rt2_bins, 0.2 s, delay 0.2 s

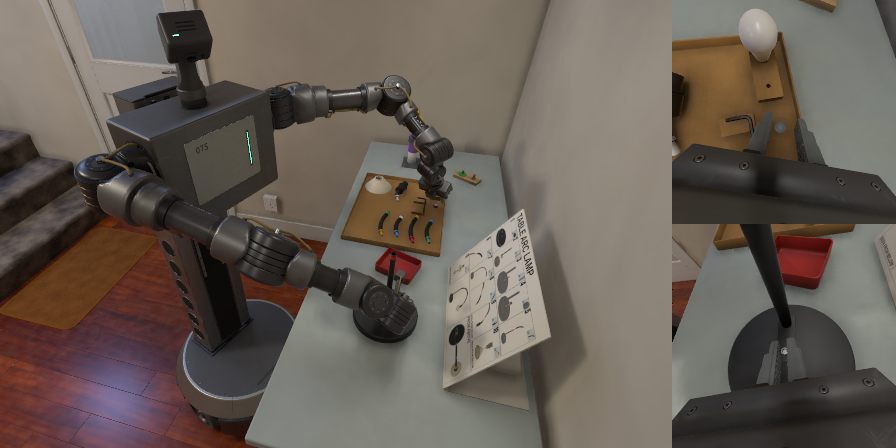R 572 106 42, -38 59 -71, 84 54 0, 10. L 473 671 45, 2 54 -84, 100 -5 0, 31. Base. Camera 858 -533 863, -46 64 -62, 81 59 0

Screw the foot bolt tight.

0 128 128 128 128 128 128 239 128 128 128 128 128 128 182 128 128 128
